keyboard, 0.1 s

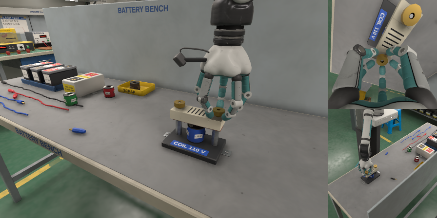R 131 190 402, 0 100 0, 83 0 55, 40, tips 0 -28 146, 27 -9 146, 16 22 146, -17 23 147, -27 -8 146. Base. Camera 1128, 0 42 91, 100 1 0

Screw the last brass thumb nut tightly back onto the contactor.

> q11 x1
